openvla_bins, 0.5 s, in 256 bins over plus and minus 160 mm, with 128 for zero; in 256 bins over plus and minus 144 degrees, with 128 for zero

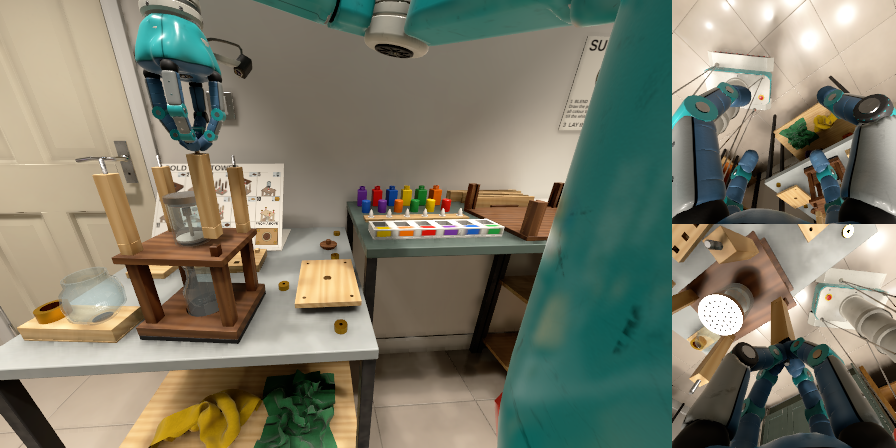R -187 -111 300, -1 94 33, 18 33 -93, 0, tips 0 -4 121, 6 0 122, 0 9 123, -6 0 122. L -382 23 -193, 0 94 35, -98 6 -17, 77, tips 0 45 123, 45 0 123, 0 -46 123, -46 0 123. Base. Head -50 20. Camera 334, 0 -94 -34

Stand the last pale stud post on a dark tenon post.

129 131 129 126 126 126 0 128 128 128 128 128 128 128 128 128 128 128 128 128 128 128 128 128 128 157 128 128 128 128 128 128 128 128 128 128 128 128 128 128 128 128 128
